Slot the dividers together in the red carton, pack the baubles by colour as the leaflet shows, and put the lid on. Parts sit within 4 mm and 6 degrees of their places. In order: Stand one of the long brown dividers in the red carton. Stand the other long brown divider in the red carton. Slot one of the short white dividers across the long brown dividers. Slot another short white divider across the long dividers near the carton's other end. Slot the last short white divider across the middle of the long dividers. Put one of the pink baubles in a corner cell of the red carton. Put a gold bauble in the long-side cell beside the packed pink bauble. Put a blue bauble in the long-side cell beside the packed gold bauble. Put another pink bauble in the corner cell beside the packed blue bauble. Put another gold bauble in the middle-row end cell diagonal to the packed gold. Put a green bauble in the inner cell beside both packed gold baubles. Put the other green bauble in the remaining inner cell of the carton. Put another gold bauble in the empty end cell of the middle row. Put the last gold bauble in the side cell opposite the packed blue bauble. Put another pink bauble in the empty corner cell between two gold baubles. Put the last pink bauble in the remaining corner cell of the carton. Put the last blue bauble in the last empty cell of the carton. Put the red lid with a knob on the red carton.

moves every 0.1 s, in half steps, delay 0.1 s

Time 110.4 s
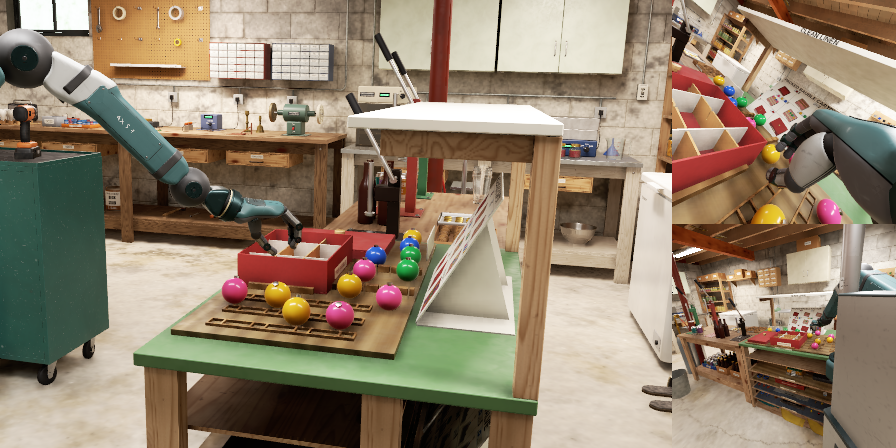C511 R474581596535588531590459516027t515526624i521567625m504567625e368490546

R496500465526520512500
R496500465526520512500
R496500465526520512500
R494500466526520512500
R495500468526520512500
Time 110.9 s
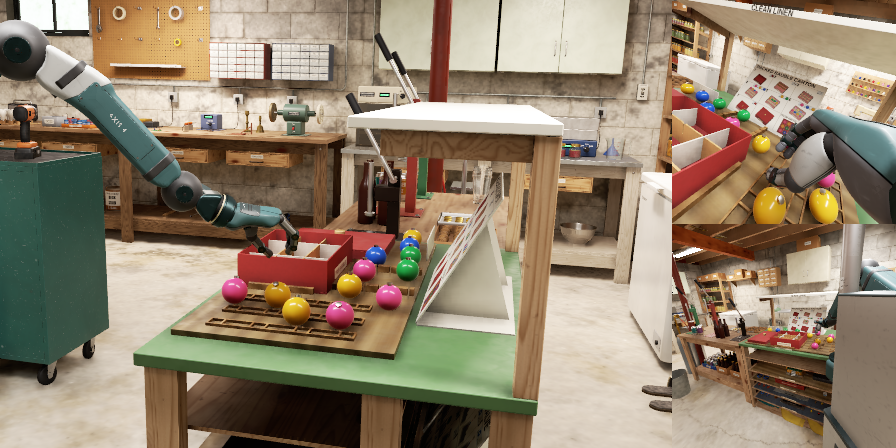C511 R472581588533583546594469488027t515526624i521567625m504567625e368487542

R496500465528522511500
R496500465528522511500
R494500466525520511500
R492502467525520511500
R495502468524520509500
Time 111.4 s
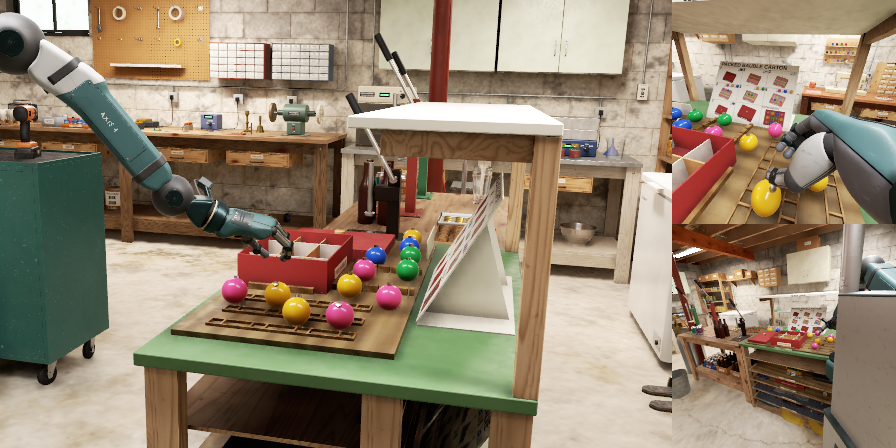C511 R471581580535573559592486463027t515526624i521567625m504567625e368485539

R497500476520516507500
R498500485512510505500
R498500492506504503500
R498500497503502501500
hold
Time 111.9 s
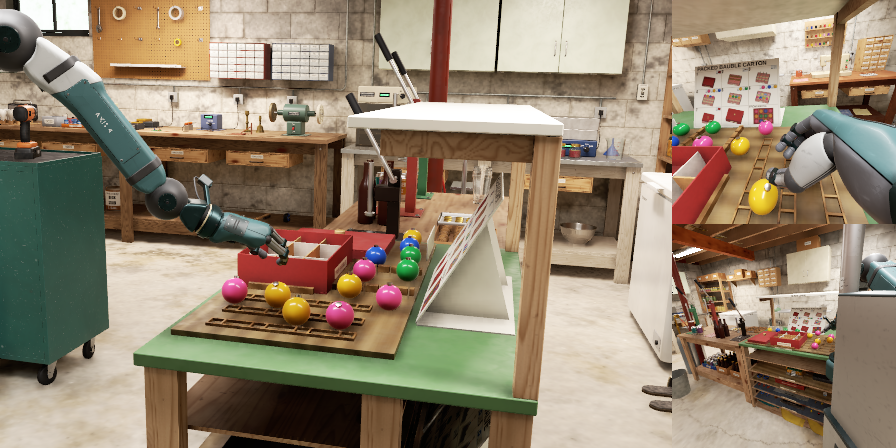C511 R471581576537567564589494454027t515526624i521567625m504567625e368484537

hold
hold
B500500495
B500500487
B500500478
R501500497 B500500470
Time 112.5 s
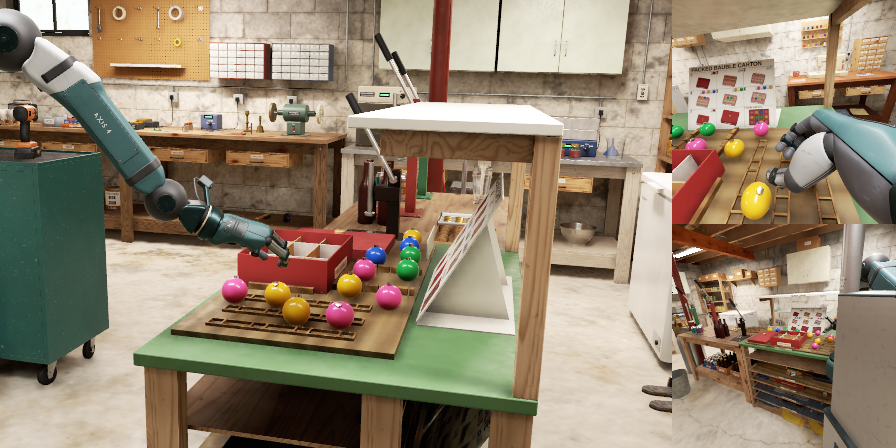C511 R472581569540567562587494451027t515526624i521567625m504567625e368484534

R501500497 B500500462
B499500454
R499498498 B499500446
R499498498 B500500439
R500500496500500500500 B500500434
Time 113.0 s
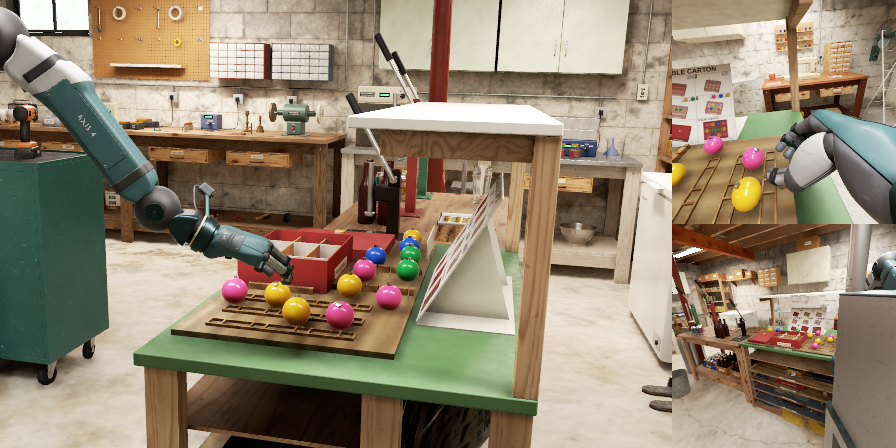C511 R476581530552567552575494434027t515526624i521567625m504567625e367484520

B499500431
B499500426
B499500422
B499500420
B499500419
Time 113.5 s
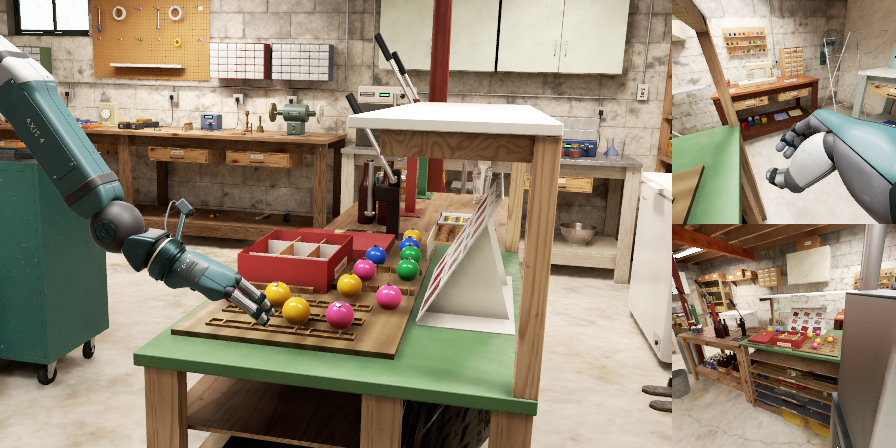C511 R470581482564567537555494417027t515526624i521567625m504567625e361484499

B499500419
B498499420
B498499421
B499499423
B499499428
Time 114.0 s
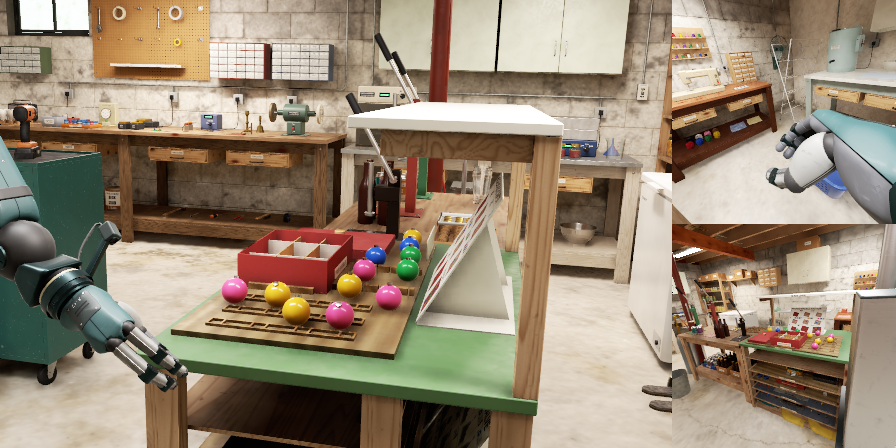C511 R447581431572567516528494404027t515526624i521567625m504567625e349484479

B499499434
B499499439
B499499445
B499499451
B499499459
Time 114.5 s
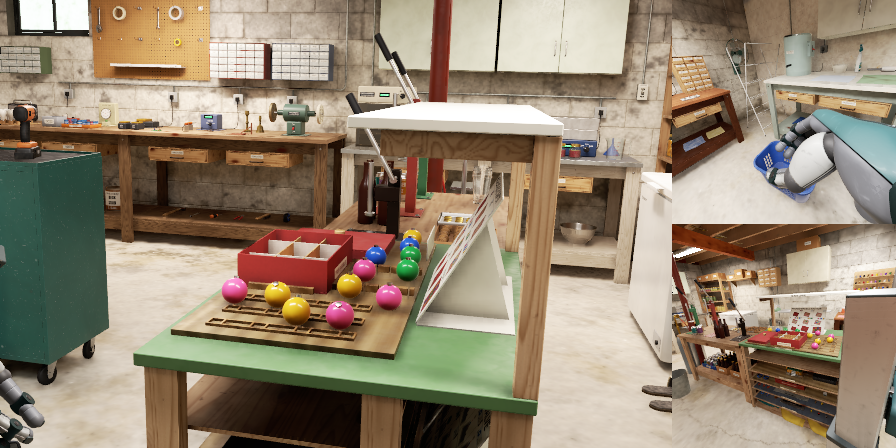C511 R421581399574567500505494400027t515526624i521567625m504567625e336484468

R501498502 B499499467
B499499476
R501500502 B499499485
R501500502 B499499493
B496499500
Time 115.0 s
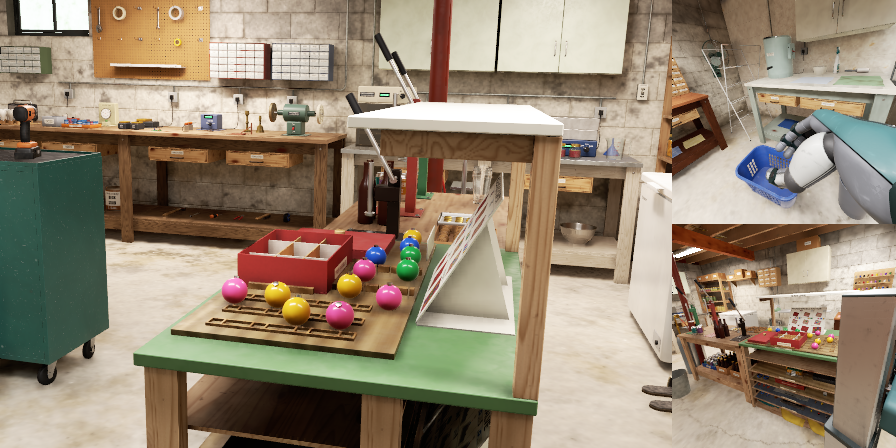C511 R410581389574567494498494400027t515526624i521567625m504567625e331484465

B489499506
B479499509
B470499509
B462499509
B455499511
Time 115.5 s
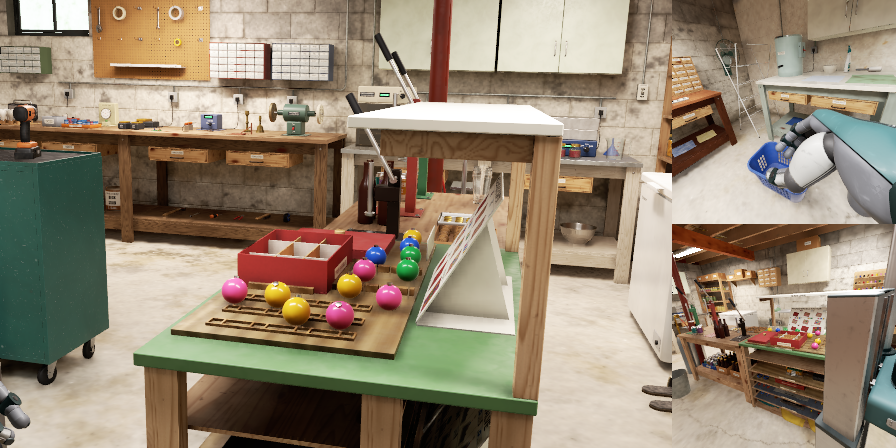C511 R426581408574567499504494400027t515526624i521567625m504567625e342484479

B448500514
B443500518
B438500524
R501500502 B435500527
B433500529
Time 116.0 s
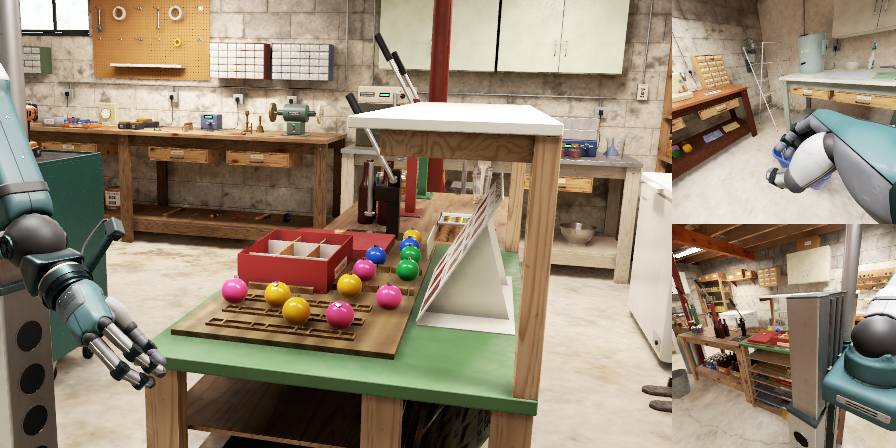C511 R453581451574567507514494401027t515526624i521567625m504567625e362484512

B431500531
B431500533
R499498503 B433499534
B436499534
B440500530
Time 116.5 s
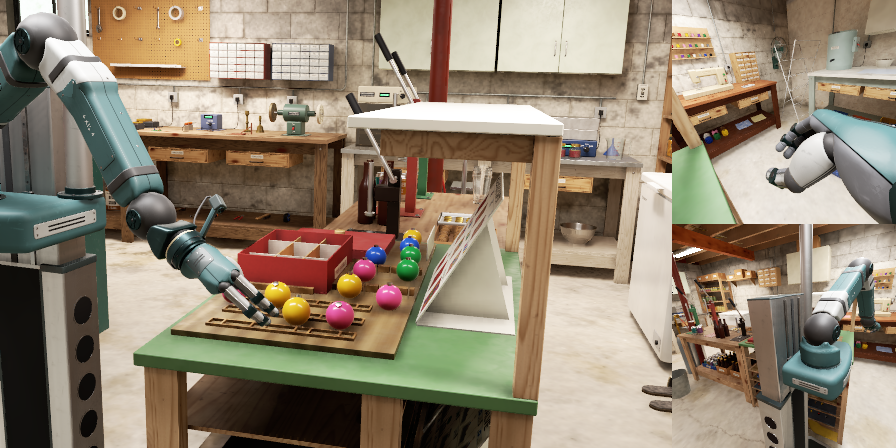C511 R480581505572567516527494404027t515526624i521567625m504567625e382484554

R499500498500500500500 B444500528
R499500498 B450500528
B457500525
B465500520
B473500516
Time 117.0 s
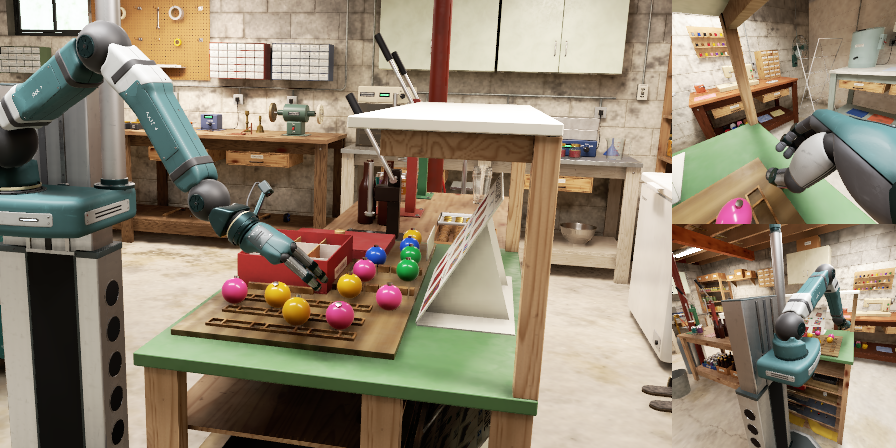C511 R495581544570567522535494407027t515526624i521567625m504567625e393484584

R498500497 B482500511
B491501506
B498501504
B500501507
B500501514
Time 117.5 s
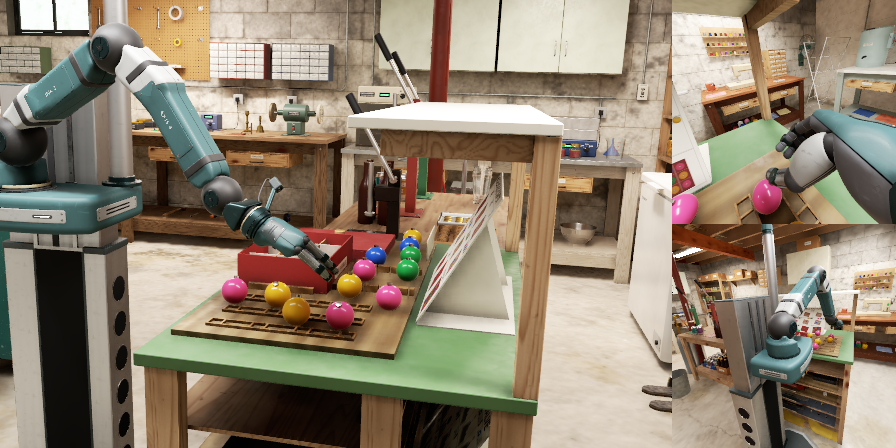C511 R498581553570567524538494408027t515526624i521567625m504567625e395484591

B500501522
R499500503 B500501529
R501500502 B500501535
B501501541
B501501548
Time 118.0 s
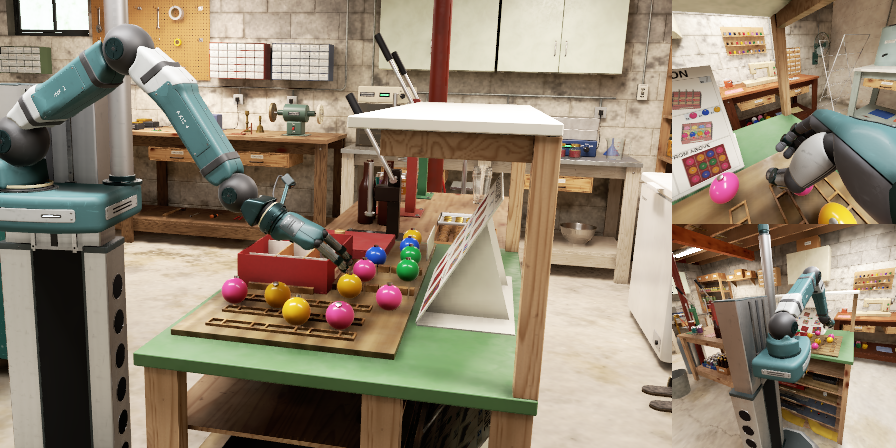C511 R507581573566567532549494413027t515526624i521567625m504567625e400484599

B500501554
B499501559
R499498503 B499501563
B500501568
B500501572
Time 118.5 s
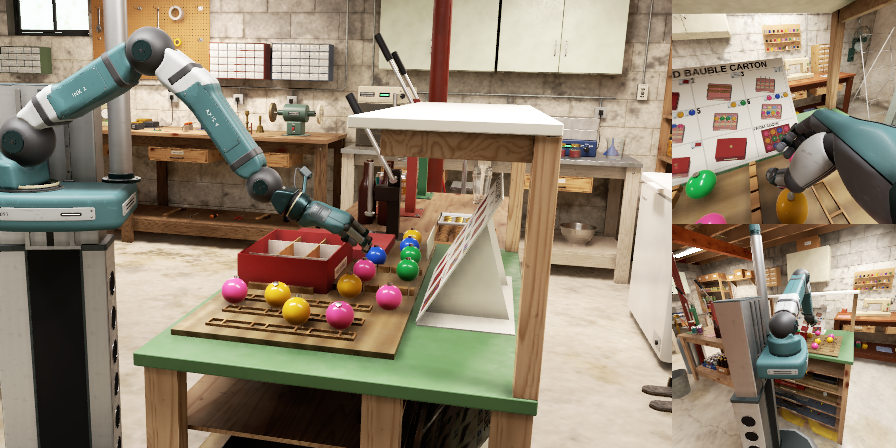C511 R516581615557567547567494426027t515526624i521567625m504567625e406484615

B500501575
B500501578
R499500503 B499501580
B499501582
B499501584
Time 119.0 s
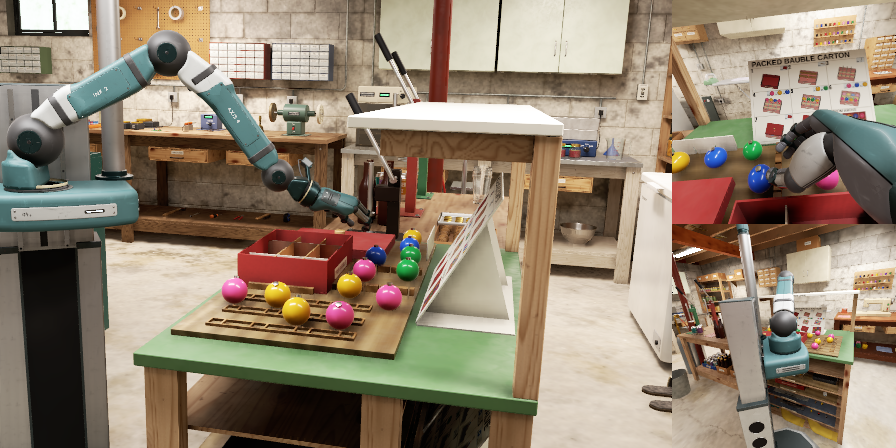C511 R514581671541567562586494450027t515526624i521567625m504567625e409484638

B500501584
B500501583
B499501581
B499501580
B499501579
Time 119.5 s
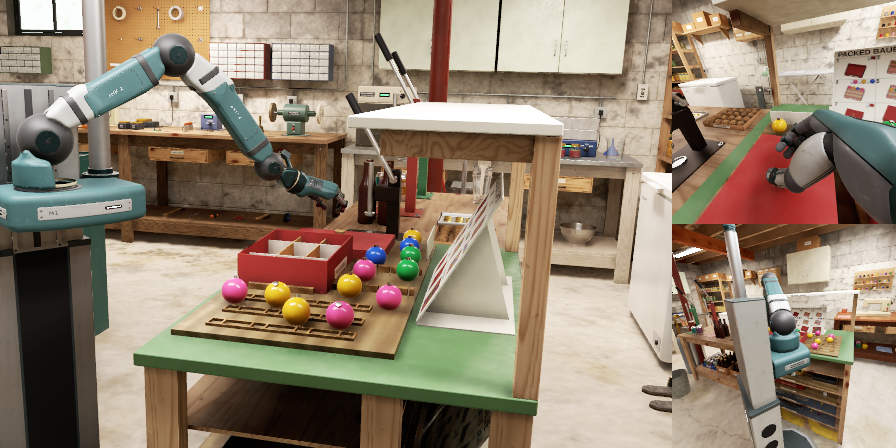C511 R494581725520567571598494479027t515526624i521567625m504567625e405484661

B499501577
B499501573
B499501569
B499501564
R501500497 B499501559
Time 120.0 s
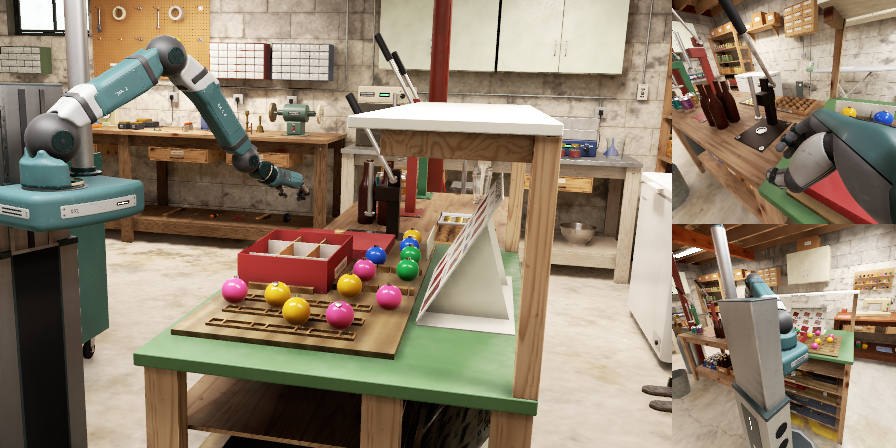C511 R464581765499567574600494506027t515526624i521567625m504567625e395484679

B499501554
B499501549
B499501543
B499501536
B499501529
